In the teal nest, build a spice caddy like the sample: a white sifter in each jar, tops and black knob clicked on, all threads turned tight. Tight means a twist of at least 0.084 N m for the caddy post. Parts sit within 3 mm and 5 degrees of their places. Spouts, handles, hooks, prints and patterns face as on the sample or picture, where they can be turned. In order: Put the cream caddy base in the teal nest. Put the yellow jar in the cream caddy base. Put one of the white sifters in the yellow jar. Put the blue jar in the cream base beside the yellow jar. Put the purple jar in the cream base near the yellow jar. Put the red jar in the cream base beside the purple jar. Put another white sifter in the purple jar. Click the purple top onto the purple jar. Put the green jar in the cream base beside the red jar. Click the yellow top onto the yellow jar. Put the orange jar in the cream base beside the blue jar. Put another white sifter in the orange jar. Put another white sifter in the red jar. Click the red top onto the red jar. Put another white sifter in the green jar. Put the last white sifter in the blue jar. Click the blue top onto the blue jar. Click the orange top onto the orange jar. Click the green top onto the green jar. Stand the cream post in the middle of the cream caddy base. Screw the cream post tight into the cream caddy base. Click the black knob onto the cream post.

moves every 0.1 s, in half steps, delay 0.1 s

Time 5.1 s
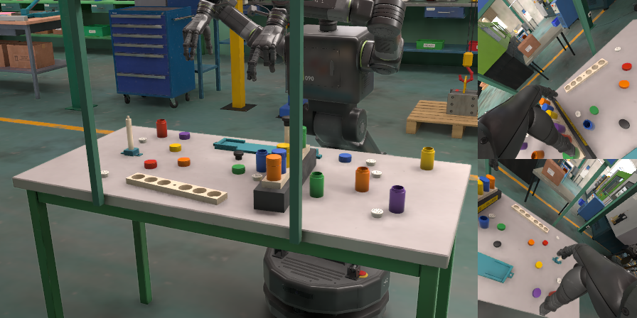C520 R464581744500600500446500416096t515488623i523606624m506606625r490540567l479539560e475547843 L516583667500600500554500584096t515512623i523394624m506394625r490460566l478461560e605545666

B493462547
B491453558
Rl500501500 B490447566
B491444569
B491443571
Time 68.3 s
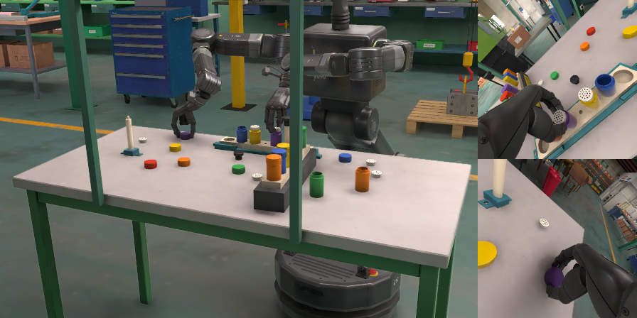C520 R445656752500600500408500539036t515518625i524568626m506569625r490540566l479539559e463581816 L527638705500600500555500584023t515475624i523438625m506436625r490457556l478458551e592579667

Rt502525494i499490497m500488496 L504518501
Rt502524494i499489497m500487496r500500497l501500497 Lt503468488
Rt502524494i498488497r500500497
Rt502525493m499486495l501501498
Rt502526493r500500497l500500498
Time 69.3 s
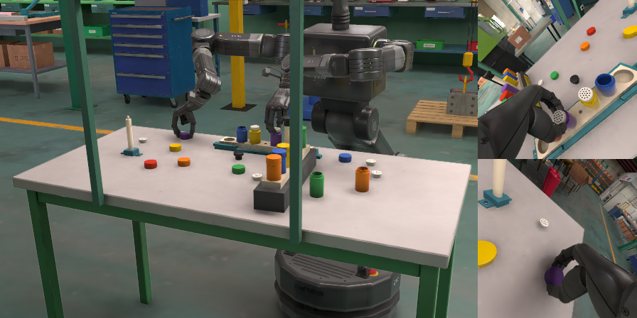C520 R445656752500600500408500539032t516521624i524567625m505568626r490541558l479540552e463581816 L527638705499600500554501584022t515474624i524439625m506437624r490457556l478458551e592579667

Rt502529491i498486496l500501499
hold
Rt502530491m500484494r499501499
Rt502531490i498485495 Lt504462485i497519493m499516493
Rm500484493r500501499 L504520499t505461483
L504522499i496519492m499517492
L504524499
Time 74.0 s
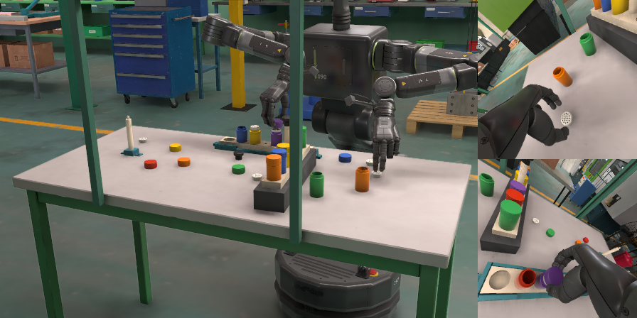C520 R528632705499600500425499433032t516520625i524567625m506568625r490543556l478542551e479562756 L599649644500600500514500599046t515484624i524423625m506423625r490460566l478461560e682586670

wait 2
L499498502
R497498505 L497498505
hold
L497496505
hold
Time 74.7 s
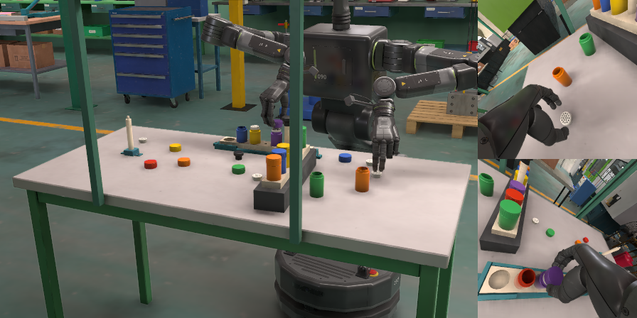C520 R528632705499600500425499433032t516520625i524567625m506568625r490543556l478542551e479563756 L599649644500600500514500599046t515484624i524423625m506423625r490460566l478461560e681586670

hold
hold
R501500502t501529492i498488497m499485494 L498510501t500495500i500505500m500505500
R501502502t502532490i498486496m499484493 L498520501
R501506502m499483493 L499528502t500495500i500505500m500505500
R499506502 L501528502t500496500i500505500m500505500
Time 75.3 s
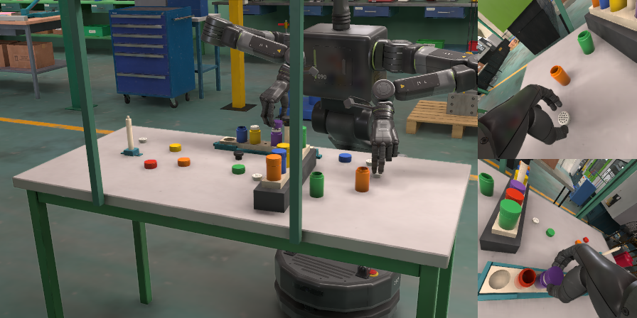C520 R528633705499600500425499433031t516521624i524567625m506567625r490543556l478542551e479563756 L599652644500600500514500599038t515480624i524427625m506427625r490460566l478461560e681587669

R499508504i498485496 L501520502t500496500i500505500m500505500
R499508504 L501508502t500496500i500505500m500505500
R501512502 L499502502t500496500i500505500m500505500
R501514502 Lt500496500i500505500m500505500
R501514502499500498500 Lt500499500i500501500m500501500
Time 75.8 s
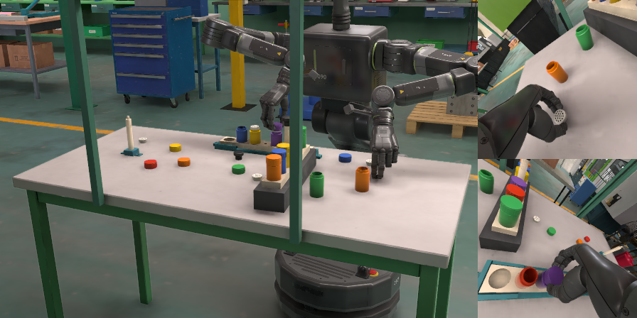C520 R528636705499600500425499433031t516521624i524567625m505567625r490543556l478542551e479564755 L599656644500600500514500599026t515475625i524434626m506434625r490460566l478461560e680589669

R499514502 Lt501488497i499505498m500505498r500500499l501500499
R499514502 Lt502476492i498510496m499510495r500500497l501500497
R499514502500500500500 Lt503469488i498514495m499514494
R499518504e504506493 Lt503471489r500500497l501500497
R499522504e504506493 Lt502471489i498516495m500515494r500500497l501499497e498496499
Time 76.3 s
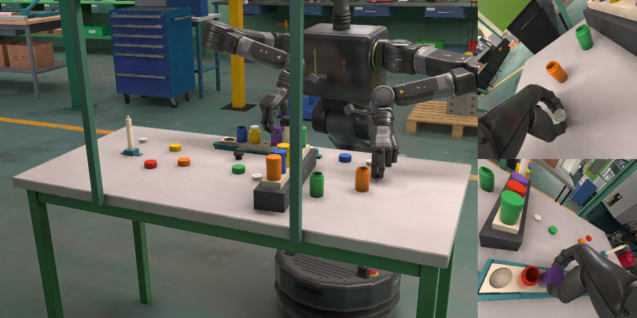C520 R528638705500600499425499433031t516521624i524567625m505567625r490543556l478542551e478567754 L599656644499600500514500599023t516472624i524435625m506435625r490460563l479461557e680589669

R499522504
Lr500500497l500500498
L498500501501500498500t503471489l500500498
Lr500499497l500500498
hold
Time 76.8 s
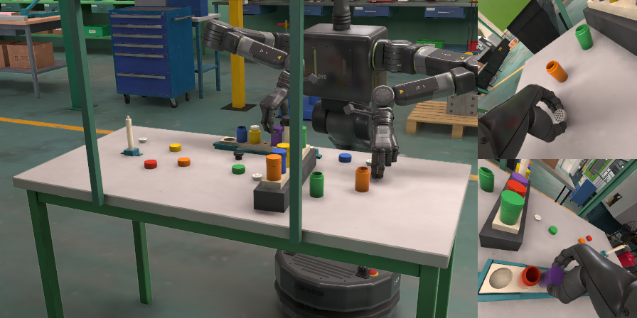C520 R528639705500600498425499434031t515521624i524567625m505567625r490543556l478542551e479566754 L599656644500600500514500599023t515472624i524435625m506435625r490460559l479460553e680588669

hold
R499520504t503532490m501485495 Lr500499498l500499499
hold
L498498499
L497498497r499498499l500499499
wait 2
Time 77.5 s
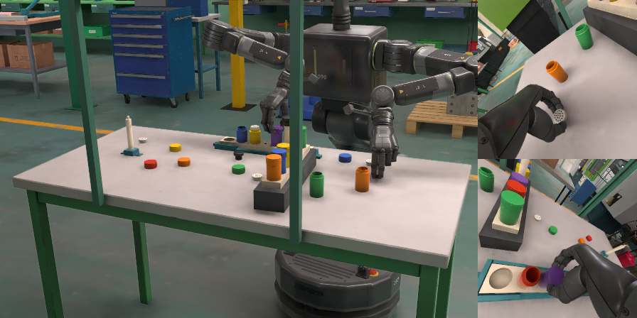C520 R528639705500600499425499434031t515521624i524567625m506567625r490543556l478542551e479566754 L599656644500600500514500599023t515472624i524435625m506435625r490458556l478459551e679588668

hold
R499522504t504540485i497482494m499481492
R499524504t504541483i497481493m499480491
R499526504t504542483
hold
R500526506
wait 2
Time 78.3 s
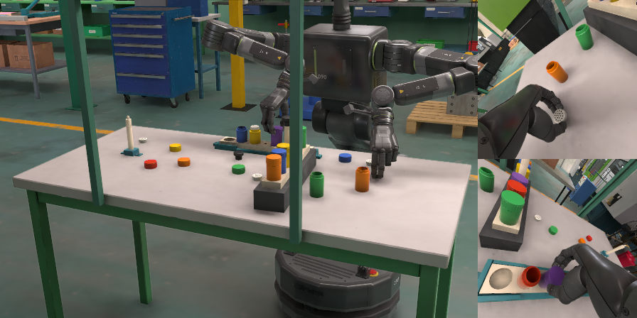C520 R528639705500600498425499434031t515521624i524566625m506567624r490543556l478542551e479566754 L599655644500600500514500599023t515472624i524435625m506435625r490457556l478459551e679588668

R497510505t502522495i499490498m500489497
R497498505t501500500i500499500m500499500
R499496504t500499500i500501500m500501500
Rt500499500i499501500m500501500
R501498504t500499500i499502500m500502500
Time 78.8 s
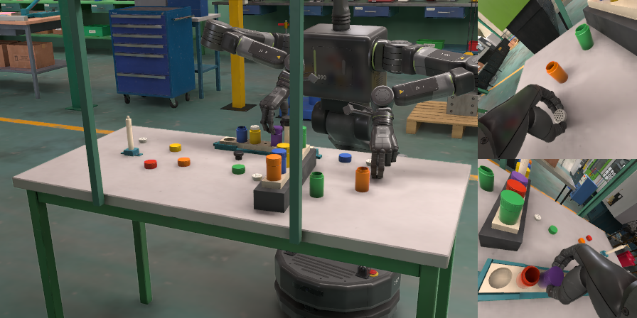C520 R528638705500600500425500433035t515518624i524568625m506568625r490543556l478542551e478566754 L599656644500600500514500599023t515473624i524435625m506435625r490457556l478459551e679588668

R499496504t500499500i500503500m500502500
R499490504t500494500i500510500m500509500r500500503l500499503
R499484502t500495500i500510500m500510500r500499504 Lt504471489
R501476502t500497500r500498507l501498506
R501474502
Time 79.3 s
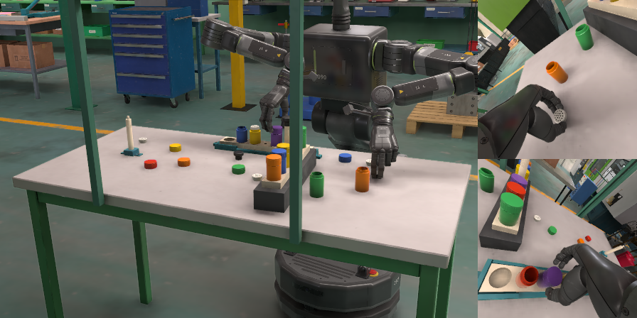C520 R528637705500600500425500433049t515514624i524577625m506577625r490542559l478541553e478565755 L599656644500600500514500599023t515472624i524435625m506435625r490457556l478459551e680588668

R499476502r500500503l500500503
R499480502t500501500r500500502l500500502
Rr500500502l500500502
hold
Rr500500501
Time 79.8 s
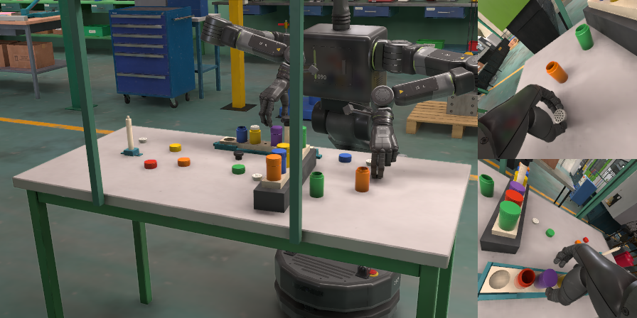C520 R528632705500600500425500433051t515514624i523580625m506580625r490541565l478539559e478562756 L599656644500600500514500599023t516473624i524435625m506435625r490457556l478459551e680588668

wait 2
Rt500506500i500495500m500495500
Rt500511500i500489500m500490500
Rt500512500i500488500m500489500
Rt500501500i500499500m500499500
Rt501505499i500498500m500498500
Rt500501500i500498500
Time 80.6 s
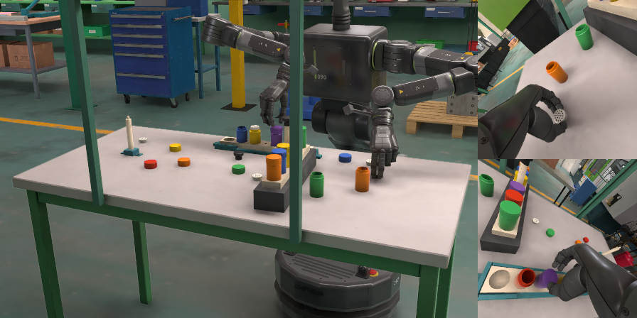C520 R528632705500600500425500433031t515524624i524569625m506570625r490541565l478539559e478563756 L599656644500600500514500599023t516473624i524435625m506435625r490457556l478459551e680588668

Rt500503500i500496500m500496500
Rt500503500i500497500m500496500
Rt500504499m500499500
Rt501511498i499495499m500496499r500500498l500500498
Rt499500500i500499500m501500500r500500501l501500500
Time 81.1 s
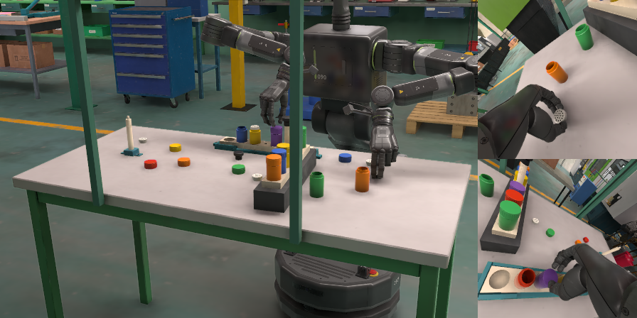C520 R528632705500600500425500433024t515528624i524566625m506567625r490541565l478539559e478563756 L599656644500600500514500599023t516473624i524435625m506435625r490457556l478459551e679588668

Rt500505499i500497499m500497499r500500499l501500500
Rt499495501i501502501m500500501r500500501l500500501
hold
R501500502
hold
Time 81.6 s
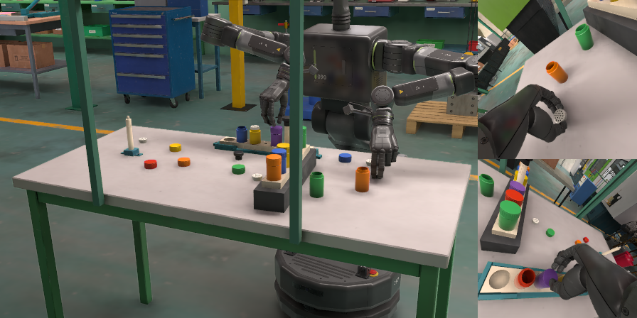C520 R528632705500600500425500433020t515530624i524565625m506565625r490541565l479539559e478563756 L599656644500600500514500599023t516473624i524435625m506435625r490457556l478459551e679588668

hold
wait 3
R501500504
hold
R501502502
R499506502
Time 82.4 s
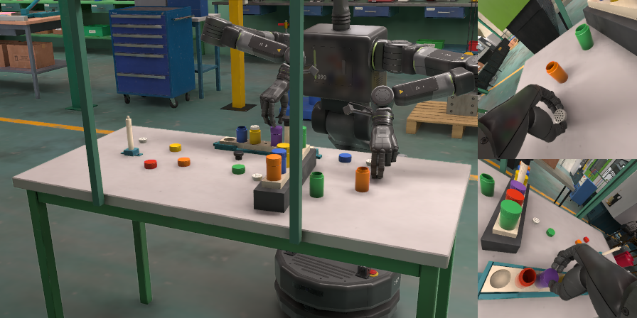C520 R528632705500600500425500433022t515528624i524565626m506565625r490541566l478539559e478563756 L599656644500600500514500599023t516473624i524435625m506435625r490457556l478459551e679588668

R499508502
R501510502
R501510502
R501514504502500499500e501502496
R501518504t501501500
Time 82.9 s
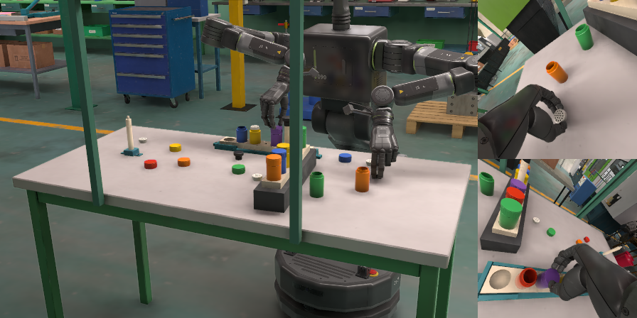C520 R528634705500600499425499434023t514528624i524565626m506565624r490541566l478539559e479564755 L599656644500600500514500599023t516473624i524435625m506435625r490457556l478459551e679588668

R501522504
R499526504m500502502
R499530504m501502503
R499534504i500498499m501503502
R501538504t501506499i499496499m500501501
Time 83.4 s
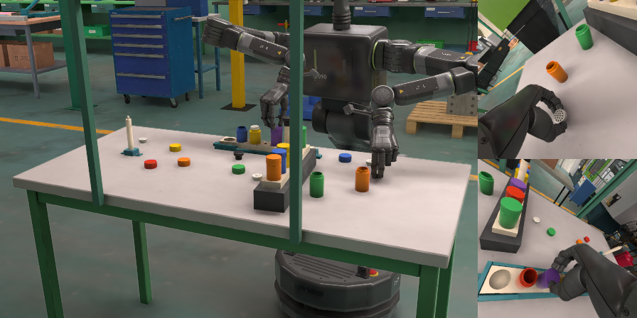C520 R528634705499600499425499434023t514527624i524566626m506564624r490541566l478539559e479564755 L599656644500600500514500599023t516473624i524435625m506435625r490457556l478459551e679588668

R498500499500500500500t502511497i499494498m500498500r500500497l500500498 L498500499
Rt502517496i499491498m500495500l501500497
Rr500500497
Rm500497499r500500497l501501498
Rl500500498
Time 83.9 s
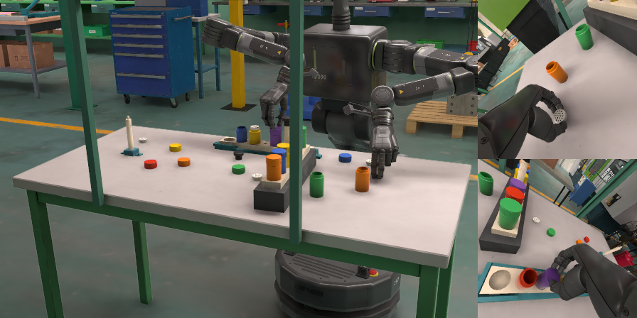C520 R528634704499600499425499434018t514530623i524565626m506561623r490541563l479539557e479564755 L599656644500600500514500599023t516473624i524435625m506436625r490457556l478459551e680588668

Rr500500497l500500498
Ri498490497l500500498 Lt503472490m499514494
R498500501t502508498i499495498m500504501r499500499l500500499 L497494503t502475492i497514496m500512495
R498494501t502495500i499505499m500513502r500500502l500500502 L497490503t502477493i497512496
Rt501484501i500514500m500520503r500501505l500499506 L493482506t502479493m500511495
R499494502t501480501i500516500m500517502 L489478512500502500500t502479494i499511497m499510496
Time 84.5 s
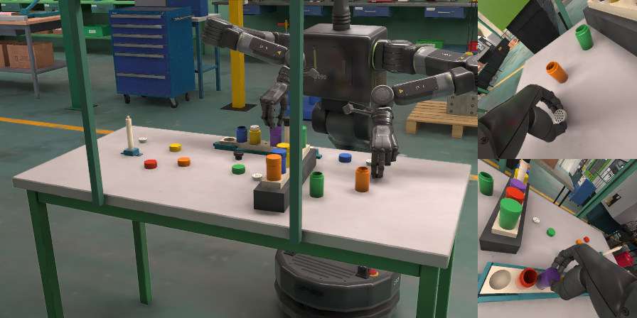C520 R528634704499600499425499434019t514531624i524566626m506562623r490540559l479540554e479564755 L599655644500600500514500599023t516473624i524435625m506435625r490457556l478459551e679588668

Rt500486500r499501503 L482470518500504500500t502480494i499510497
R499494504t500494500r500500502 L479466522500504500500m500509496
R497492503 L471462529500504500500t502481494
R495488504r500499501 L465462537500506500500
R485482504 L458460541500508500500t501482495
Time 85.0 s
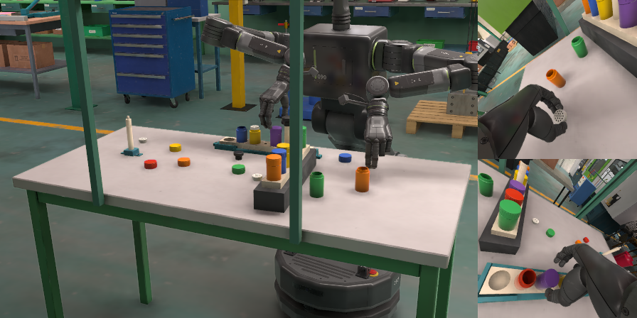C520 R527633704499600499425499434055t515512624i524582625m506582626r490541565l478539560e478563756 L594648648500600501517499599023t516473624i523435625m506436625r490457556l478459551e676586666

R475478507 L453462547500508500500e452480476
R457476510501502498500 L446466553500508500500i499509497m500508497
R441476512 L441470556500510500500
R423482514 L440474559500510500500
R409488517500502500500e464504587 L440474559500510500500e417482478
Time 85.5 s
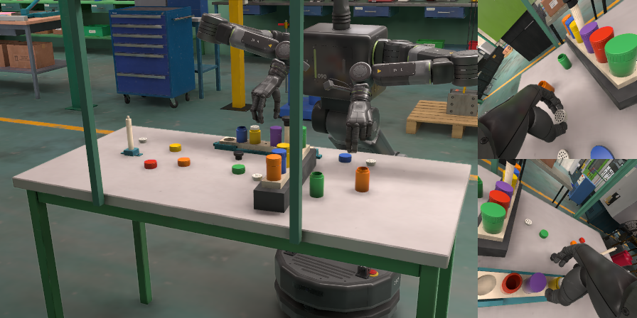C520 R521628705500600500425500434055t515511624i524582625m506582626r490540566l478539560e474561765 L583640658500600500523500597023t516474624i524435625m507436625r490457556l478459551e663582660

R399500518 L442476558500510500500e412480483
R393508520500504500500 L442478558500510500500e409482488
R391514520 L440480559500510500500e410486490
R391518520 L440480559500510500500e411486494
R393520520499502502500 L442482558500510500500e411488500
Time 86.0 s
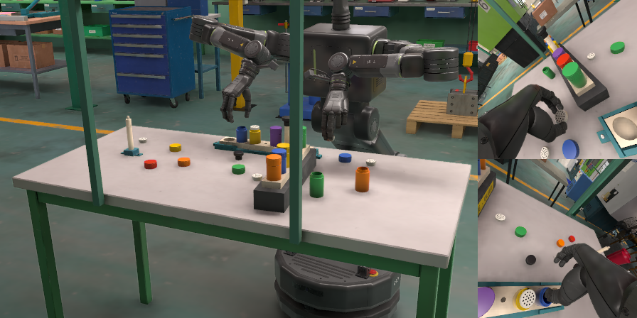C520 R494628709501600500423501436055t515511624i524582625m506582626r490540566l478539560e465565787 L566634674500600500532500595023t516474624i524435625m507436625r490457556l478459551e641578655

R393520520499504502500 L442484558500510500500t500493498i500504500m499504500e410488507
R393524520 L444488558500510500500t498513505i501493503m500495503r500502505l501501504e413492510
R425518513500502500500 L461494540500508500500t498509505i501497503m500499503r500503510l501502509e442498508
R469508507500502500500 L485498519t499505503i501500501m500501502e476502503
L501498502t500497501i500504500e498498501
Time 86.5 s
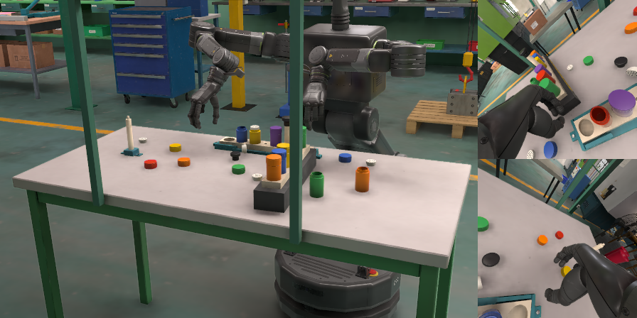C520 R467635714501600500422501438055t515512624i524582625m506582626r490540566l478539560e462572804 L552631687501600500540500592010t515465624i524440625m506441625r490459561l479460555e620576657

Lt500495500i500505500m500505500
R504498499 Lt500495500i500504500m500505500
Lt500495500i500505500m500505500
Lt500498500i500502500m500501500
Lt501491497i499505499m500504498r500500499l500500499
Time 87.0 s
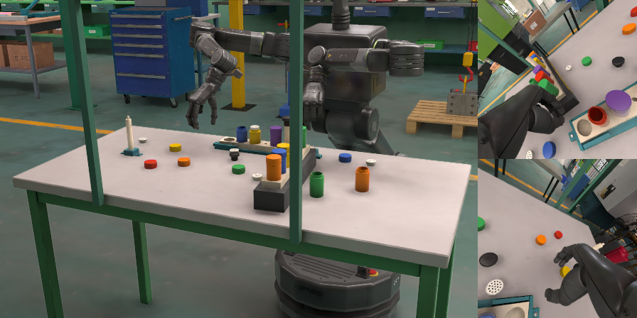C520 R467635713500600500422500438055t515512624i524582625m506582626r490540566l478539560e462572804 L551631688501600500541500591000t515460624i524446625m506448625r490460566l479461560e619575657

Lt501484494i498508497m499508496r500500497l500500497
R501498502 L504494499t501489495i499504498m500504497r500500498l500500498
R496498501 L503488497t500507500i500490501m500490501l501500500
R488500503 L502478491t500525501i501476501m501474501r500500502l500500502
R485502504 L501468483t500531502i501477501m501472501l500500502
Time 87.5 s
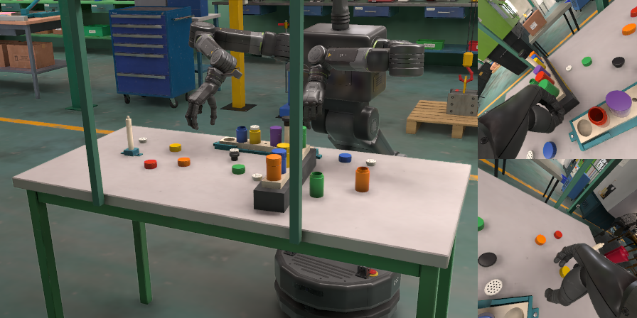C520 R467635714500600500422500438055t515512624i524582625m506582626r490540566l478539560e462572804 L551630687501600500541500591000t515456623i524446625m506447624r490460563l479461558e619575657

R478504504 L502458470i500481500m500480500r500500502
R473504506 L503448458500502500500i499490499
R465508508500502500500 L502444441
R457514510 L500444425501502502500
R455518509 L501454415501502502500e556488499
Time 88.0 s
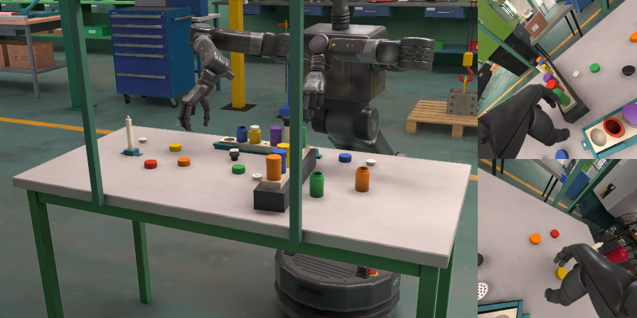C520 R460636715501600500421501438055t515512624i524582625m506582626r490540566l478539560e462574807 L551619678501600500541500591053t515487625i524419625m506419625r490460566l478461559e627570657

R453520509501502502500 L500462404
R455522509 L501474400498504501500
R455522509 L500484396
R460522507 L502494396498504501500
R471520506498502501500e500502500 L502504398e520514498
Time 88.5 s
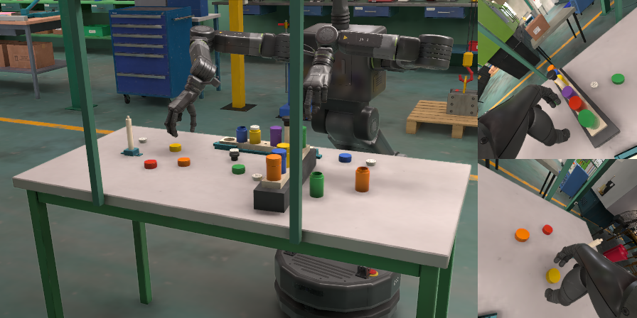C520 R447642717500600501421500439055t515512624i524582625m506582626r490540566l478539560e462577809 L551611654501600500544500590054t515488625i524419625m506418625r490460566l478461559e639570656

R478518504 L501516400499502502500e512514499
R484514502 L502528404499502502500
R490510503 L502542412
R492508502 L500558419500502500500
R497504503 L499566430
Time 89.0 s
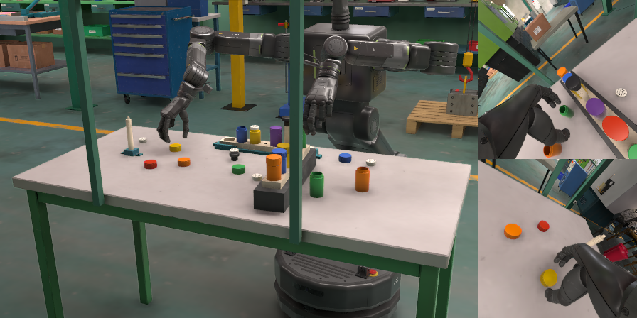C520 R441647717500600500420500440055t515512624i524582625m506582626r490540566l478539560e462578810 L551617629500600500546500589054t515488625i524419625m506418625r490460566l478461559e642575656

L500568440498502501500
R502498501 L501560454
L501552466499502502500e496520499
L502538477
L501526487
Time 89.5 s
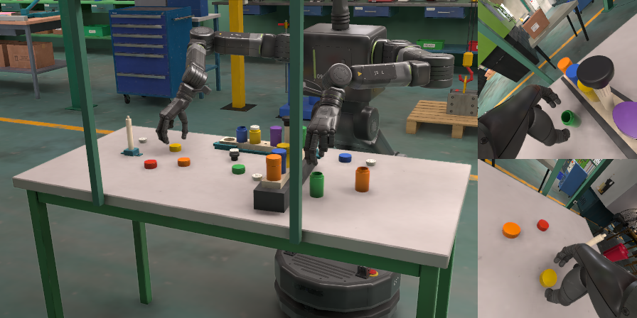C520 R441648718500600500420500440055t515512624i524582625m506582626r490540566l478539560e462578810 L551633614500600500547500588054t515488625i524419625m506418625r490460566l478461559e640583655

L503512495
L502504499
hold
hold
hold
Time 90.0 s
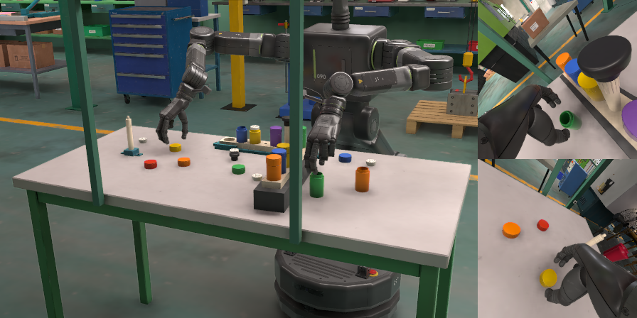C520 R441648718500600500420500440055t515512624i524582625m506582626r490540566l478539560e462578810 L551637612500600500547500588054t515488625i524419625m506418625r490460566l478461559e640584655

hold
hold
R504496499 L505496503
hold
hold
R502498501
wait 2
L500514500t500494499i500505500m500505500
L500530500
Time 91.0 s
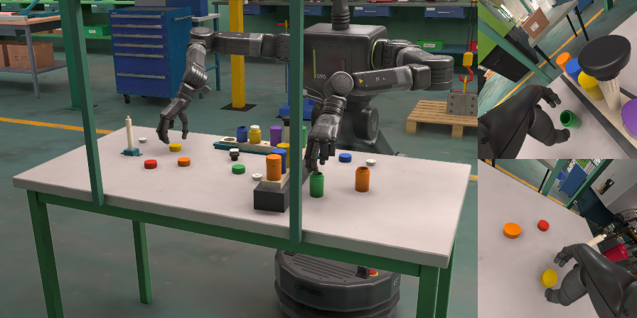C520 R441648717500600500420500440055t515512624i524582625m506582626r490540566l478539560e462578809 L551637613500600500547500588054t515488625i524419625m506418625r490460566l478461559e640584655

L500540500t500494500i500505500m500505500
L500538500t500496500i500505500m500505500
L501528502i500505500m500505500
L502514501t499496500i500505500m500505500
L502504501500500500500i500505500m500505500
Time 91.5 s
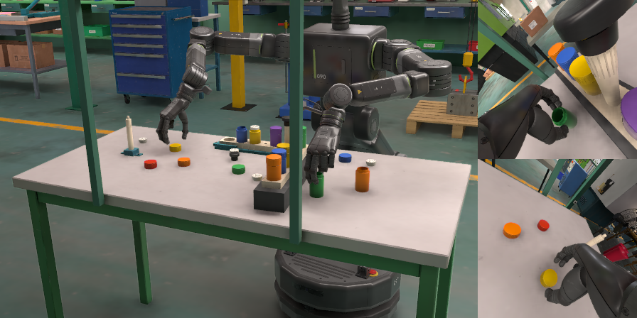C520 R441648717500600500420500440055t515512624i524582625m506582626r490540566l478539560e462578809 L551645612500600500547500588040t516480624i524426625m506426625r490460566l478461559e639588655

Lt499500500i500505500m500505500
Lt500496499i500501500m500502499
Lt501488498i499503499m500504498r500499498l501500498
Lt502480495i499506498m500506497r500500497
Li499508498m500508497l501500497
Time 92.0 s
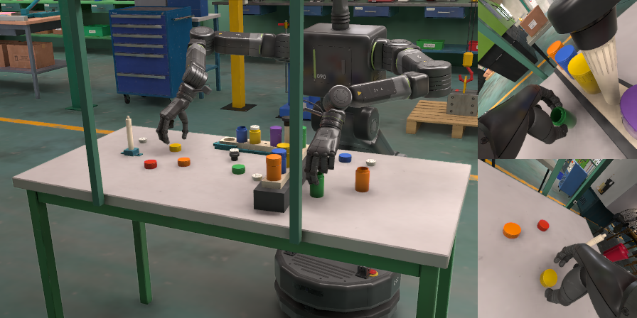C520 R441648717500600500420500440055t515512624i524582625m506582626r490540566l478539560e462578809 L551646612500600500547500588033t515478624i523430625m506430625r490459565l479461558e639589655

Lt502481495i499509498m499510497r500500497
Lt501482496r500500497l501500498
L503492503r500500497l500500498
L506484507r500500497l500500498
L510472514
L517462524m500509497r500499497l500499498
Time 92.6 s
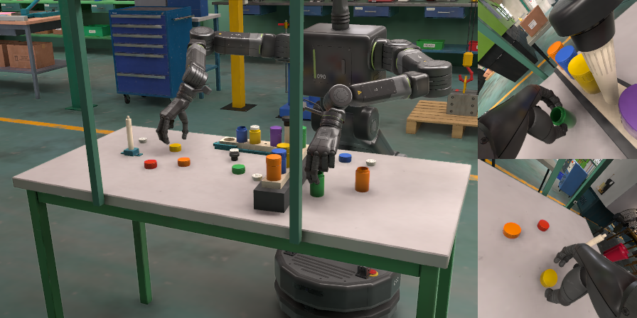C520 R441648717500600500420500440055t515512624i524582625m506582626r490540566l478539560e462578809 L551645613500600500547500588032t515477624i523430625m506430625r490460560l479460554e640588655

L527452536500498500500e530474502
L535446550e537470504
L541444565r500499499l500499498
L543446577500498500500
L542458590
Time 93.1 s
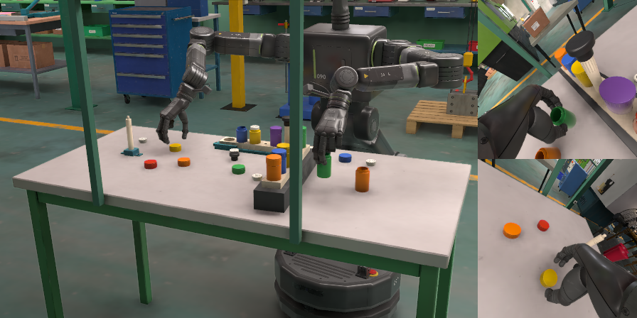C520 R441648717500600500420500440055t515512624i524582625m506582626r490540566l478539560e462578810 L558633623500600500546501589032t515477624i523430625m506430625r490459557l478459552e649583656

L534468598502496499500r500499499
L526478607e514484504
L516486610502496499500e498482501
L507492612
L497498615499496498500
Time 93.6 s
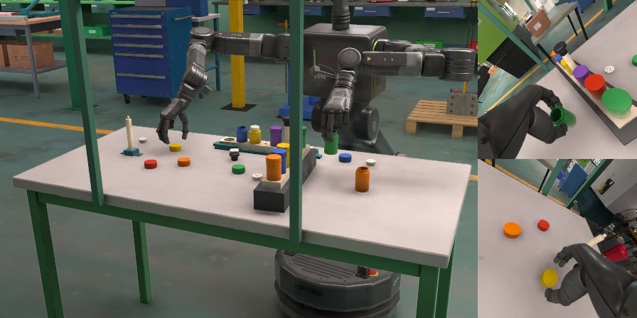C520 R441648717500600500420500440055t515512624i524582625m506582626r490540566l478539560e462578809 L565626648499600500544500590032t515477624i523430625m506430625r490458556l478459551e655579658

L487504614
L477510610502496499500
L469516604e398494493
L463520598502498499500
L460526586500498500500e386496507
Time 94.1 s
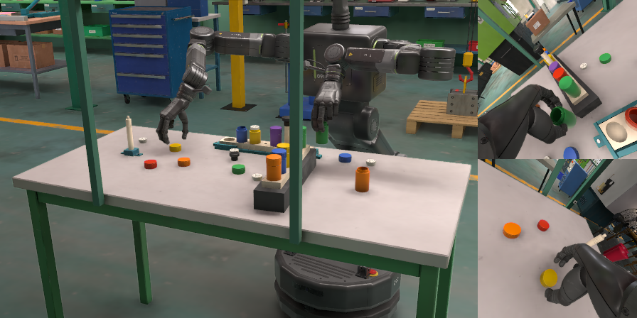C520 R441648717500600500420500440055t515512624i524582625m506582626r490540566l478539560e462578809 L561628676500600500541500591032t515477624i523430625m506430625r490458556l478459551e638578655

L461530574e396486515
L468528555e418490517
L478524540502498499500e440500515
L488520524e462502511
L494512514e476496509
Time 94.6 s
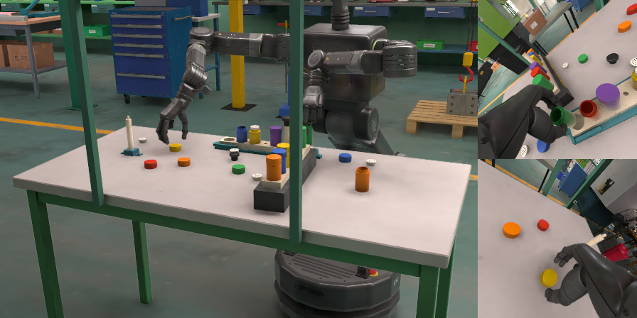C520 R441648718500600500420500440055t515512624i524582625m506582626r490540566l478539560e462578809 L551635693500600500539500592032t515477624i523430625m506430625r490458556l478459551e614576658

hold
hold
hold
hold
hold
R501510502t500505500i500495500m500495500 L502500499
